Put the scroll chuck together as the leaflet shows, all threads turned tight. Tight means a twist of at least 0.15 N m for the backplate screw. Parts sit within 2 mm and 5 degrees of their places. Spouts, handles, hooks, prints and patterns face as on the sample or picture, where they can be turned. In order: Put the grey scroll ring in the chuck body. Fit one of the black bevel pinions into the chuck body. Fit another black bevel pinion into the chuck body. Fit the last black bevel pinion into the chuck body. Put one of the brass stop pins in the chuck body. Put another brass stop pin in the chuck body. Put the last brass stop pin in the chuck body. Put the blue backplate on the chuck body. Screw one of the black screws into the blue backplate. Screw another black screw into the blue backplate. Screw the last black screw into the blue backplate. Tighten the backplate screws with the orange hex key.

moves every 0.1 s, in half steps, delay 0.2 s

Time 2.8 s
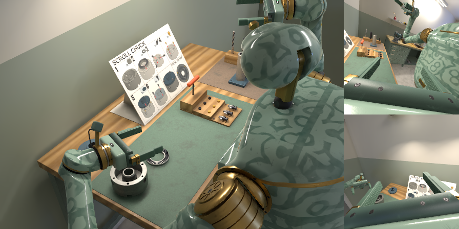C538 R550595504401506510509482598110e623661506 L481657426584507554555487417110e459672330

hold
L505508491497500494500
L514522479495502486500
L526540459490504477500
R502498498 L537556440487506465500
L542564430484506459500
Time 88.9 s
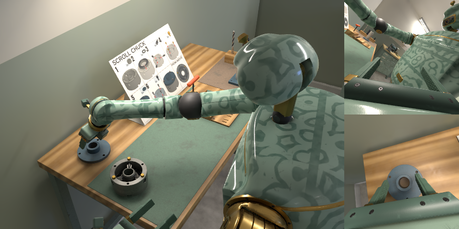C538 R419707480459586529558500581070e514660468 L490677381572478565551452428110e488681284

R504528502
R502526500
R502522500
R500512500
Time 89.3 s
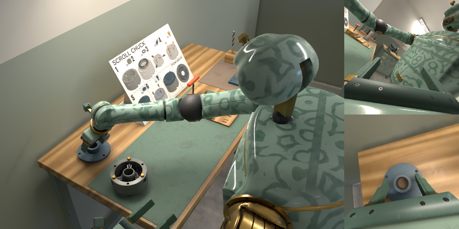C538 R419713480459586530558499581070e514662467 L490677381572478565551452428110e488681284

R500504500
hold
hold
hold
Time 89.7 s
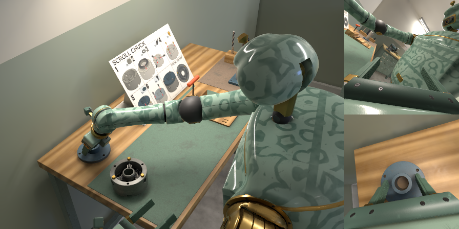C538 R419716480459586530558499581070e514663466 L490677381572478565551452428110e488681284

R502498500500500500460
R502498500500500500460
R502500500500500500460
hold
R500498500500500500460
R500498500500500500490
R500498500500500500490
R500498500500500500490
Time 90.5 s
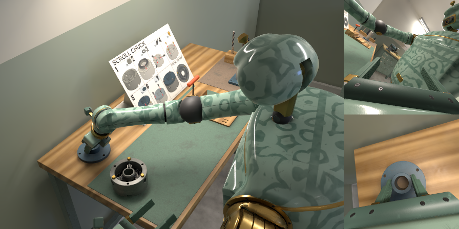C538 R420716480459586530558500581049e514663466 L490677381572478565551452428110e488681284

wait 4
R500486500
R500472500
R500448500
R502424496
R509400491500492500500
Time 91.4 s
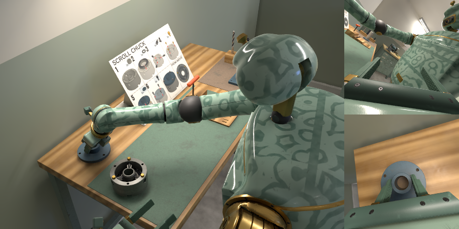C538 R420715481460587529558499581050e514663466 L489678381572478565550452428110e488681284

R517394484500482498500
R535416471497464494500
R554450455497444490500
R571476441497424490500
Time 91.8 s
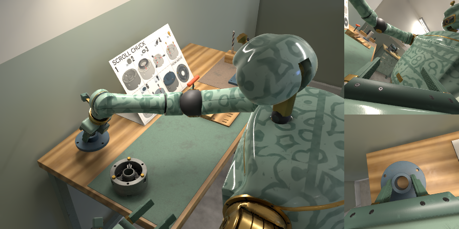C538 R421698479459587526553499585050e515660471 L489677381572478565550452428110e488681283

R580486432495412494500
R588490428496406500500
R586488430495408507500
R577490439495420513500
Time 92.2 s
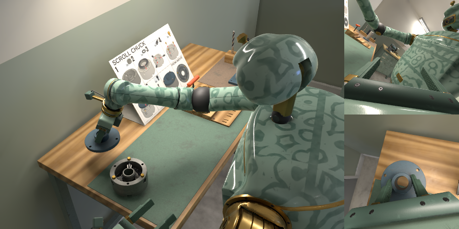C538 R435693468458591503505500600050e526665481 L490677381572478565550452428110e488681284

R562492450495436514500
R539498468497462510500
R519502484498482504500
R505500493
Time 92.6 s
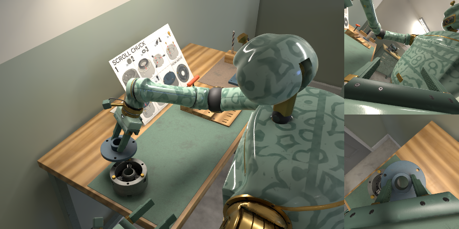C538 R450692456458587475450500586049e538670489 L490677381572478565551452428110e488681283

hold
hold
hold
hold
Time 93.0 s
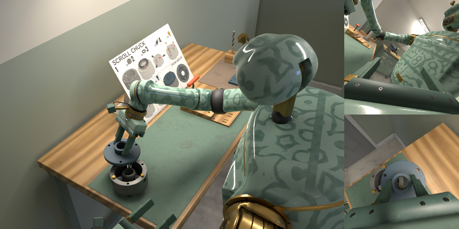C538 R452694454459586472443500582049e540672489 L490677381572478565551452428110e488681284

R504492500500500502500
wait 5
R504490498
hold
hold
